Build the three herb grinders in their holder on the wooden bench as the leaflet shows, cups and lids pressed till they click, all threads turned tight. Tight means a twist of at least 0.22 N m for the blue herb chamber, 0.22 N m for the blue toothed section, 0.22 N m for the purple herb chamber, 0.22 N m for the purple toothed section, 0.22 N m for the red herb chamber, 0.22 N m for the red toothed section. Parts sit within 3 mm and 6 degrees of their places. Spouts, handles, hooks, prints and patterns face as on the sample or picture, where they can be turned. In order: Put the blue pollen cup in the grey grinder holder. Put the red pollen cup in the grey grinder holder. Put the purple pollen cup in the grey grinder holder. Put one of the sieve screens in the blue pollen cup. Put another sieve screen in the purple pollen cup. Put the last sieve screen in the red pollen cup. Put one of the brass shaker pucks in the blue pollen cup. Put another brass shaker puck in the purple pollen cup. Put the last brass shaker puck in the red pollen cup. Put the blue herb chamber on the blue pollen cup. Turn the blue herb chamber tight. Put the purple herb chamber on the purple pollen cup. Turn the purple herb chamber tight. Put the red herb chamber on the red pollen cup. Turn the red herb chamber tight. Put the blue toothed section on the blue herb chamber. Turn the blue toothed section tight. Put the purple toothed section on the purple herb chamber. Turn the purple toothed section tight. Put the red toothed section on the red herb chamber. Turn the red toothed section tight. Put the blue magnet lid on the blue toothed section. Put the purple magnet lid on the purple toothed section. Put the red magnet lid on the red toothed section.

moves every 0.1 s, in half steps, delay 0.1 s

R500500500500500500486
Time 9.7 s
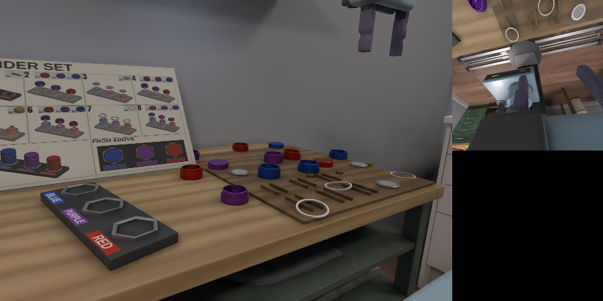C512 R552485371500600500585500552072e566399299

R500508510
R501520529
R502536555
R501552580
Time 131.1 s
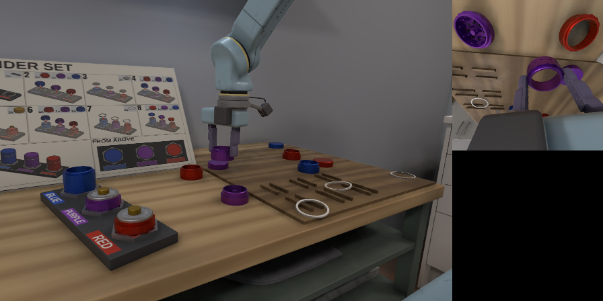C512 R501534406501600500419500559051e549430368

R424486428500412502500
R422486430500412500500
R422486432500412500500
R418486431500412502500
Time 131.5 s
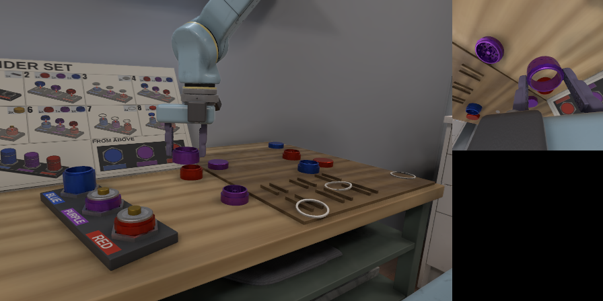C512 R485531391501600500400501496051e545430365

R414488430500412502500e458520486
R412488430500414500500
R412492430500416500500
R419500435500422500500
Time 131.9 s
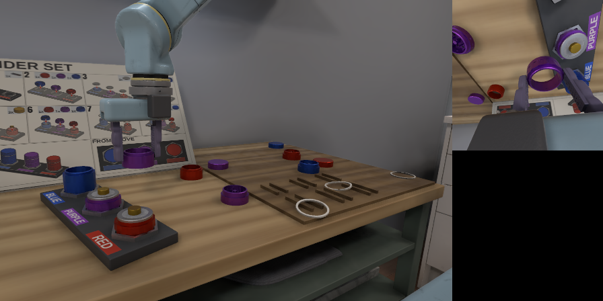C512 R466529375500600500423501436051e536435361

R440514452500444502500
R465524473500468502500
R487518491
R496506497500496500500
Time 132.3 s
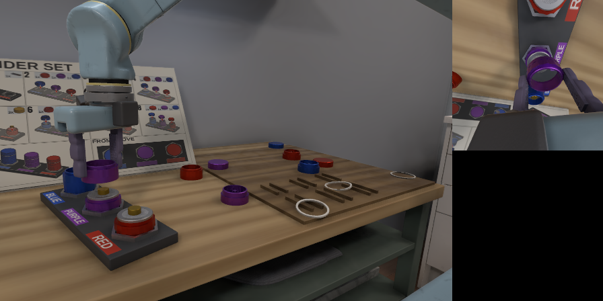C512 R455532366500600500451500413051e528442360

hold
hold
R503512505
R505522507
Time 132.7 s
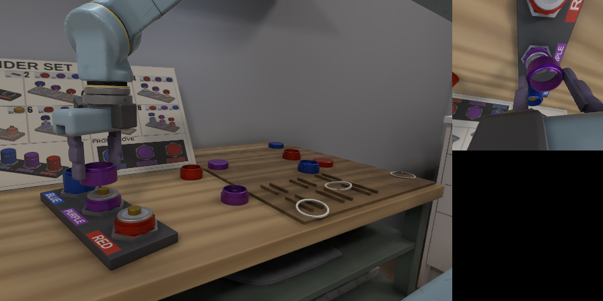C512 R455532366500600500452500412051e527442360

R505524507
R504520503
R502518500
R500516500
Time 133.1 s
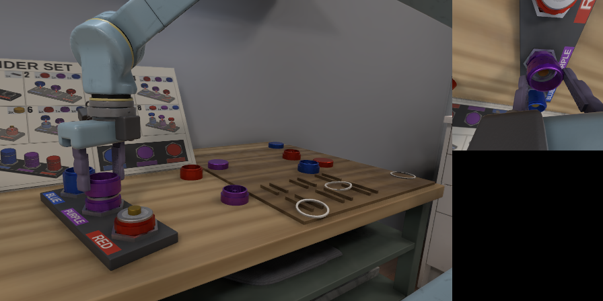C512 R456537367500600500452500412051e526444361

R500510500
hold
hold
R507502497498526500500
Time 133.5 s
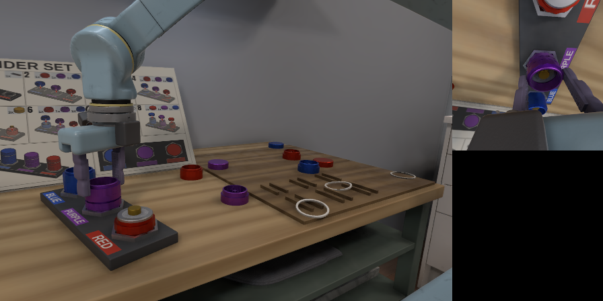C512 R456539367500600501452501412051e526445361

R512504492498556500500
R512504488498580498500
R514504482498598498500
R510504480498606498500
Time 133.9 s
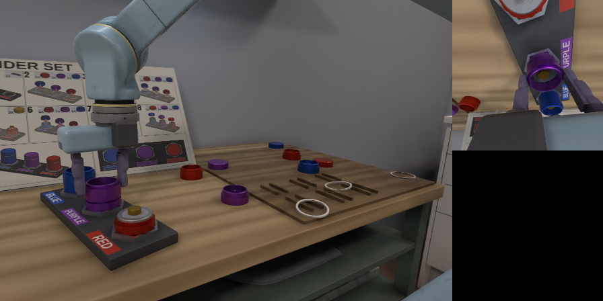C512 R458538365500600500418500442051e526443359

R507504477498606498500
R501504476500606498500
R496504477500610498500
R490506478498612498500
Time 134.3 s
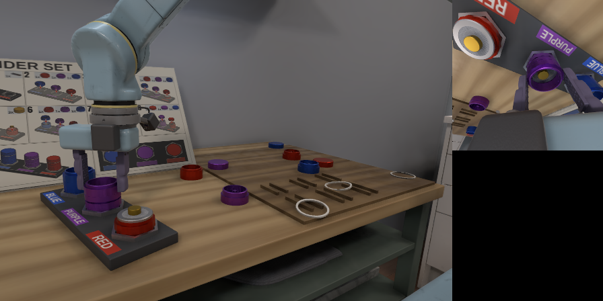C512 R459538360500600501402500517051e524439350

R486506479498616498500
R479506484498618498500e470508445
R476506487498616498500
R473506493498616498500
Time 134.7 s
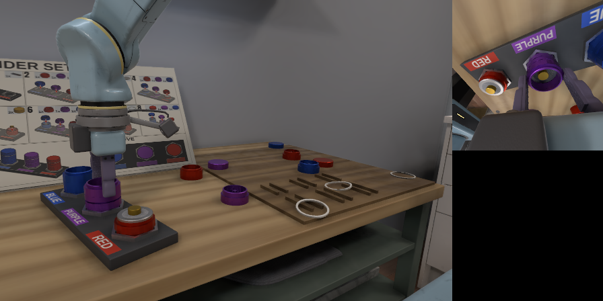C512 R457538356500600501449499586051e519438339

R471506501498616500500
R472508507498616500500
R473508513498616500500
R474508519498618500500
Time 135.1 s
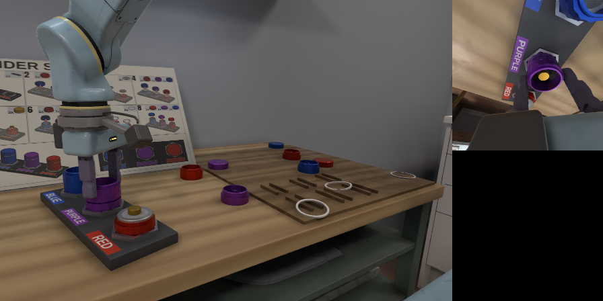C512 R451538355500600501532499595051e513441330

R479508524498618500500
R484508528500614502500
R490508533500614502500
R493508533500616500500
